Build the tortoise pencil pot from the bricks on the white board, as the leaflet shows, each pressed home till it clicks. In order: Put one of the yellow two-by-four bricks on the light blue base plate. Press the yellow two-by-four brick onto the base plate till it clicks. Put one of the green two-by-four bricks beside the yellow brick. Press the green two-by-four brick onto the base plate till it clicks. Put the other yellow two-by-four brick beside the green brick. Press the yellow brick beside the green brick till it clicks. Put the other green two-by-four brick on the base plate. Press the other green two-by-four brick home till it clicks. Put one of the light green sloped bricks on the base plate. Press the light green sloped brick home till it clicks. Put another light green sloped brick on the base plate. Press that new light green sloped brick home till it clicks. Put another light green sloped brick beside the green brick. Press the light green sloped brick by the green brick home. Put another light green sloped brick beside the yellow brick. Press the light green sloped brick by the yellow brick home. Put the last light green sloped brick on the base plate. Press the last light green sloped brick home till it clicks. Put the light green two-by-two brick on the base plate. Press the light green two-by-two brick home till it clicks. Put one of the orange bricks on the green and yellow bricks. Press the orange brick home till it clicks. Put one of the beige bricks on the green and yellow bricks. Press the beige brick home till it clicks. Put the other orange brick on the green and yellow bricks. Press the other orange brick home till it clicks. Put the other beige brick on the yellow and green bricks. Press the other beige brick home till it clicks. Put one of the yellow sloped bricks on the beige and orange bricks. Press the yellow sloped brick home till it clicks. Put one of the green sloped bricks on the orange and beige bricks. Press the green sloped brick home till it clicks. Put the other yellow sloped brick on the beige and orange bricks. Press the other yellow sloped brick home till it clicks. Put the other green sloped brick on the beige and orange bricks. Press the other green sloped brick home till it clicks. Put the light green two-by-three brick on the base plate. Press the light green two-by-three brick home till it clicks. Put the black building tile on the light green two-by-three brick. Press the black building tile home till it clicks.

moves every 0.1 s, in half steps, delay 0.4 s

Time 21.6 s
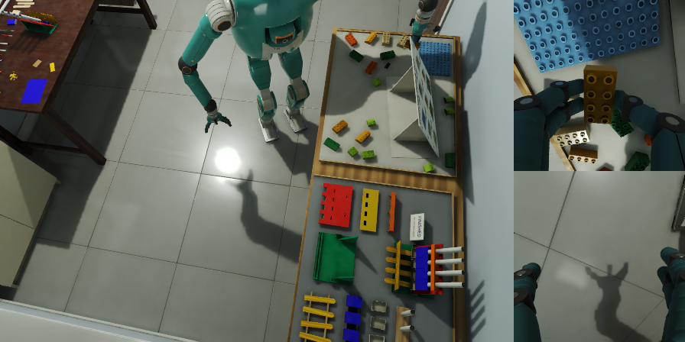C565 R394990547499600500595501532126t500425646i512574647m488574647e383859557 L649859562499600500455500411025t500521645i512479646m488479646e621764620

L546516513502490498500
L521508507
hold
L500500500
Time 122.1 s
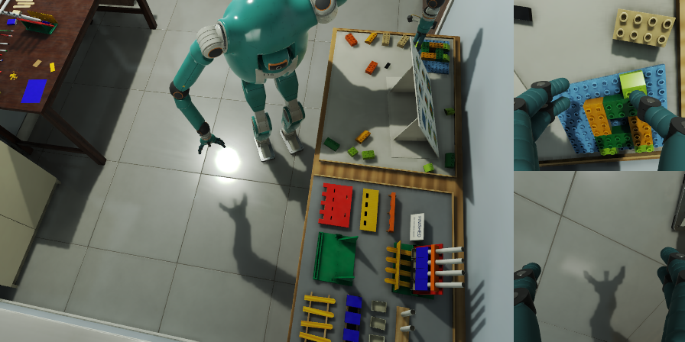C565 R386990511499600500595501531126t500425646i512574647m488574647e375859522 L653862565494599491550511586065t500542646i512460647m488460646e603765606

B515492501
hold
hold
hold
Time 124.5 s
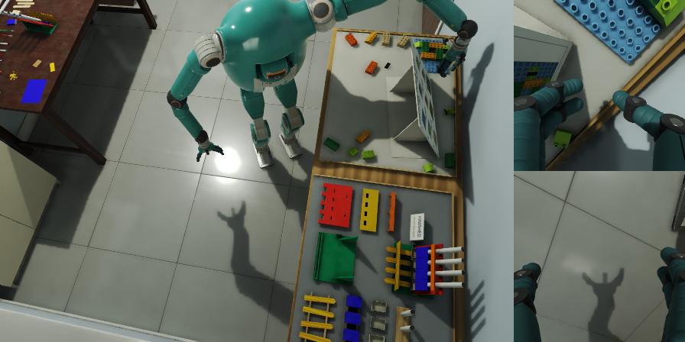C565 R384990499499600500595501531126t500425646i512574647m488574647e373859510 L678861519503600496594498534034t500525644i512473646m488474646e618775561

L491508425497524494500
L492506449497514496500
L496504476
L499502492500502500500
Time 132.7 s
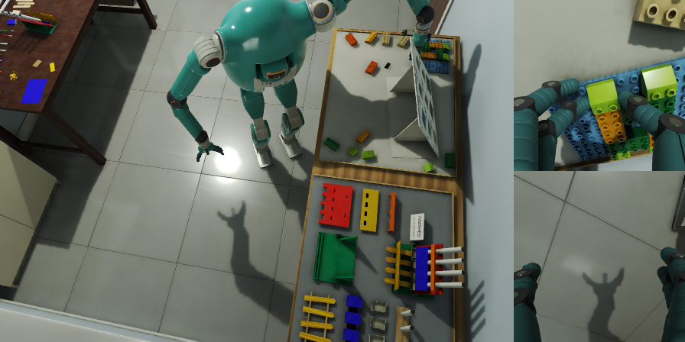C565 R384990499499600500595501531126t500425646i512574647m488574647e373859510 L654872558512599499551495586033t500528647i512471647m488485649e601766595

L493478497t500512499i500486500m500476498e490498514
L493468495500502500500t500507499i500491500m500481498e485498518
L491470491499510506500i500498499m500490499
L487480484496522515500i500503500
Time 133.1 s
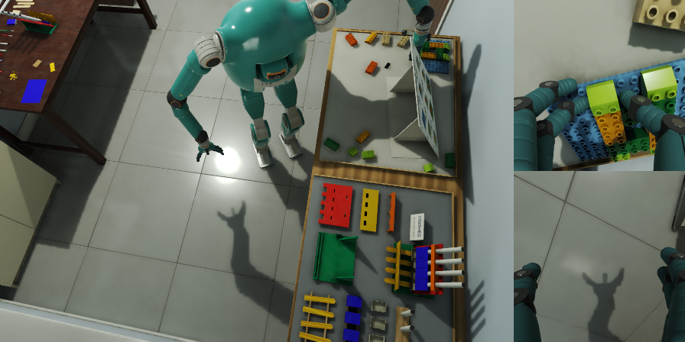C565 R384990499499600500595501531126t500425646i512574647m488574647e373859510 L653872558512599499551495586040t500532647i512467647m488482649e601766595

L487488478493530521500
L484494474493532523500
L487500480494526517500
L492504487496516511500i500501500
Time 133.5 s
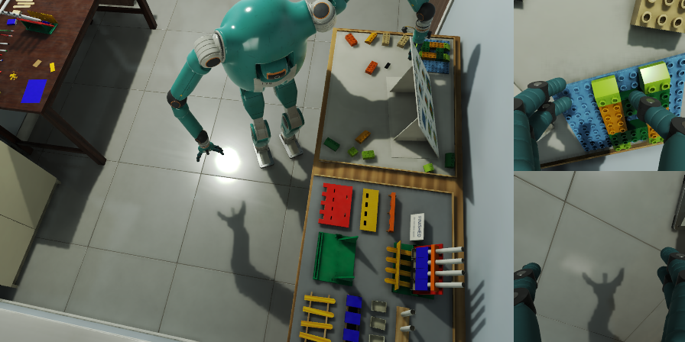C565 R384990499499600500595501531126t500425646i512574647m488574647e373859510 L652866557510599499553496584066t500541646i512456647m488460647e598765598

L497510496
L500516500
L500522500
L502524500
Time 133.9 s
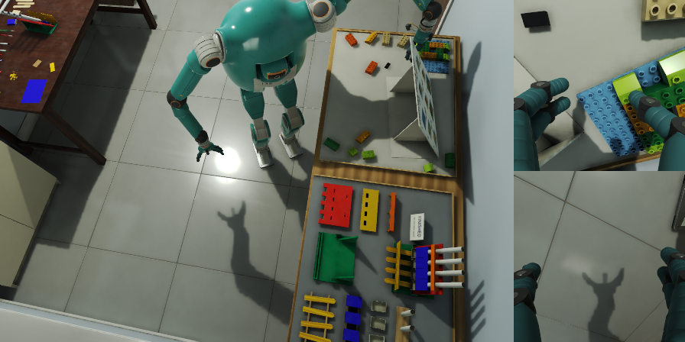C565 R384990499499600500595501531126t500425646i512574647m488574647e373859510 L648864552495600494570508571065t500541646i512459647m488460647e601768596

L502524502e507510495
L502524502
L500524500
Lt500504502
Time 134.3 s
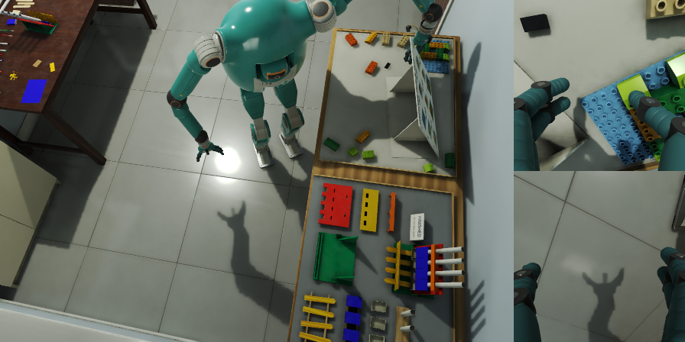C565 R384990499499600500595501531126t500425646i512574647m488574647e373859510 L648867552492599493571510569064t500541645i512460647m488460647e602769595

Lt500505502
Lt500506502
L500520498t500498502i500504500m500504500
L497506496t500497502i500511500m500511500
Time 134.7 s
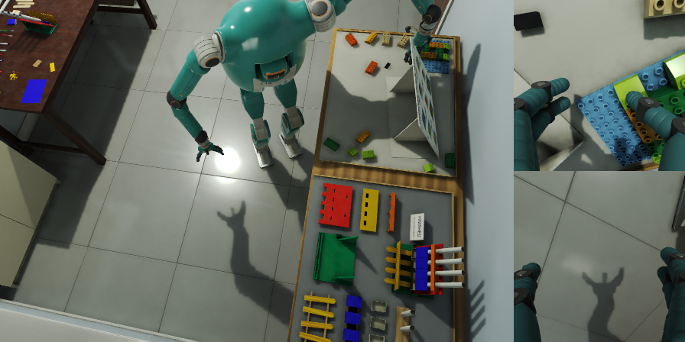C565 R384991499499600500595500531126t500425646i512574647m488574647e373859510 L648868553495600494571508570061t500538644i512460647m488460647e603769595

L497490494t500496502
L495472497i500505500m500505500
L498454498498502502500t500495500i500503500m500503500
L500442500500516502500t500492498i500506499m500506499e486496516
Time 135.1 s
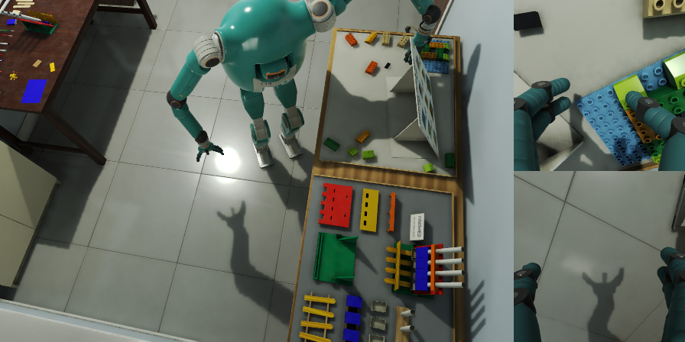C565 R384991499499600500595500531126t500425646i512574647m488574647e373859510 L649868553495600495571507570059t500537644i512461647m488461647e603769594

L504434499504532501500t500497500i500502500m500502500e492498511
L512418496508558501500e498496500
L519406491512580500500e506492489
L525406488514592498500t500501500i500499500m500499500e513494480
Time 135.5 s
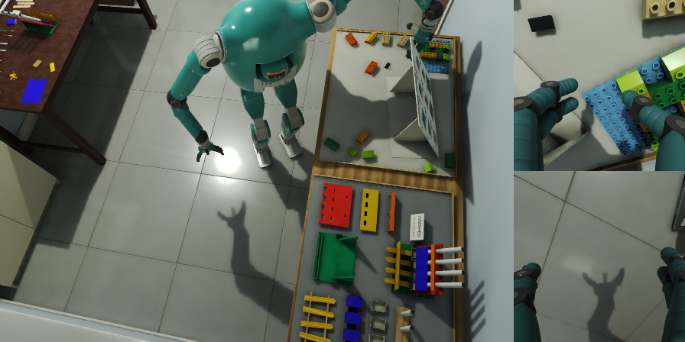C565 R384990499499600500595501531126t500425646i512574647m488574647e373859510 L648861552493600494573509568046t500533646i512469647m488469647e601768596

L530414487513594494500e515496478
L538426486513594492500e515498478
L544432483511594490500e513498480
L548440483509594491500e512498482
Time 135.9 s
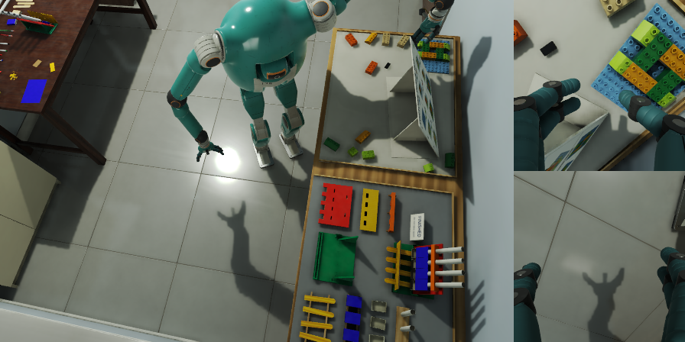C565 R384990499499600500595501531126t500425646i512574647m488574647e373859510 L651843551492600504596506528042t500530646i512471647m488471647e600767597

L554446482506596489500e510502484
L564450478504596485500e510502486
L571454477502594486500e512504484
L579466476502588486500e519506475
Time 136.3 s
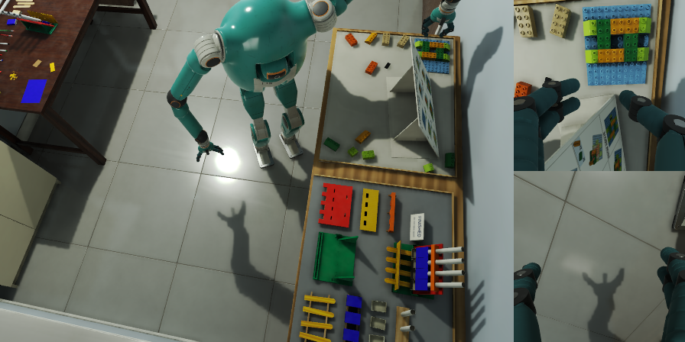C565 R384990499499600500595501531126t500425646i512574647m488574647e373859510 L660827548505599514592501460043t500531646i512471647m488471646e603766593

L581480476500578488500
L568496480499556490500
L547508487499534494500
L523508493499516496500
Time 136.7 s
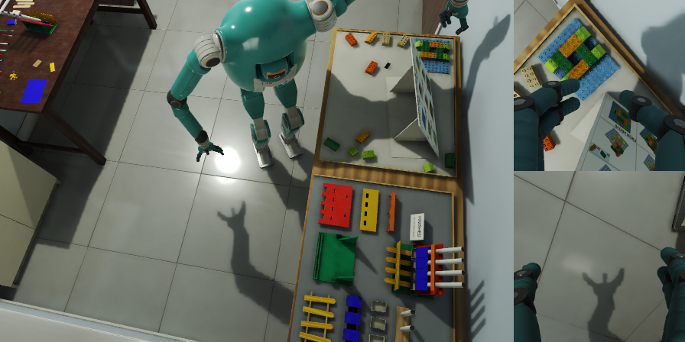C565 R384990499499600500595501531126t500425646i512574647m488574647e373859510 L674817543521598507545497411043t500531646i512471647m488471646e605767589

hold
hold
L498500502500500500500
hold
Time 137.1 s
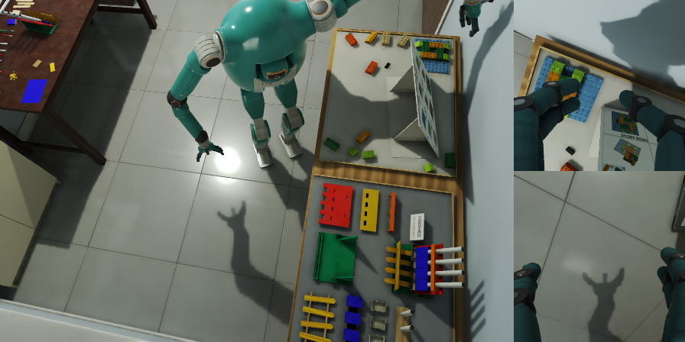C565 R384990499499600500595501531126t500425646i512574647m488574647e373859510 L687816539527596498510495401043t500531646i512471647m488471646e609768583

hold
hold
B502499500
B505496501
